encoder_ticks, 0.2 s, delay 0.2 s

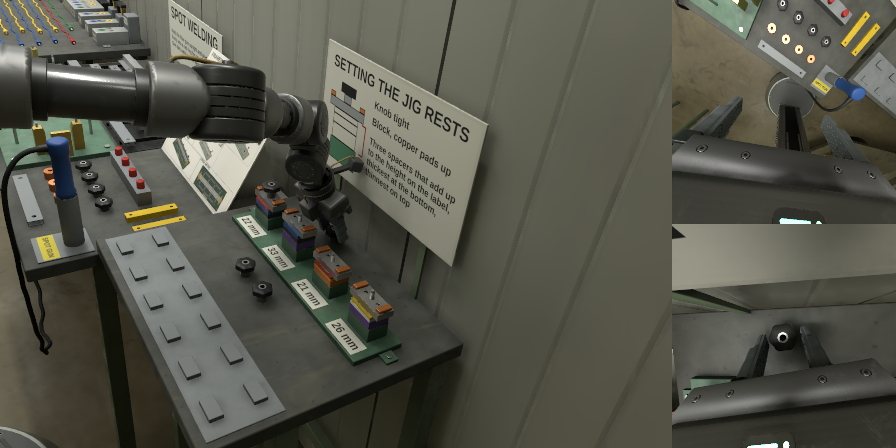R joints 84 37 -114 59 -44 -5 126, 709 -435 28, 40 -7 -91, -18 -98 0, 45. L joints 127 28 -88 136 -78 36 -157, 353 160 349, 0 0 -100, 0 -100 0, 110. Torso joints 786. Base. Camera -126 -1008 683, 70 48 -53, 61 -79 10
3005,2469,754,2716,1544,1996,3484,45,3490,2362,1047,3596,1163,2457,263,110,786,0,0,2048

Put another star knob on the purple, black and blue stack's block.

3006,2470,755,2717,1544,1996,3484,23,3490,2362,1047,3597,1163,2457,264,110,786,0,0,2048
